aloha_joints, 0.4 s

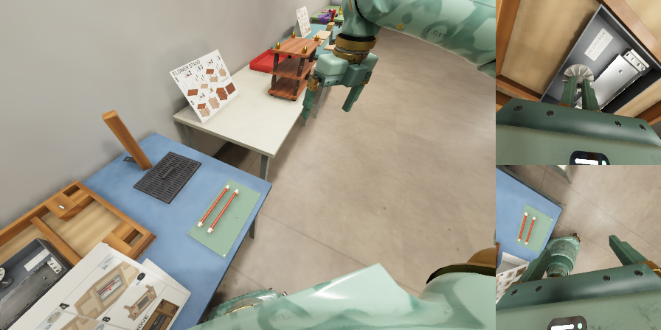R joints 119 58 -93 102 148 -127 90, 475 -315 391, 0 0 -100, 0 -100 0, 110. L joints 67 76 -86 55 121 -74 -24, 396 666 84, 1 0 -100, -37 -93 0, 14. Torso joints 293. Base. Head -15 50. Camera 159 -20 624, 62 -17 -77, -26 -97 0
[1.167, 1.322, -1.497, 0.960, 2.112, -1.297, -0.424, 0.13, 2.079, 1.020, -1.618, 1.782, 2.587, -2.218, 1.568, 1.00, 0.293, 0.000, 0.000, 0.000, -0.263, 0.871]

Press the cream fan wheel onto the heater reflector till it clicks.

[1.174, 1.280, -1.577, 0.902, 2.139, -1.226, -0.475, 0.00, 2.080, 1.020, -1.618, 1.781, 2.588, -2.219, 1.568, 1.00, 0.292, 0.000, 0.000, 0.000, -0.263, 0.871]
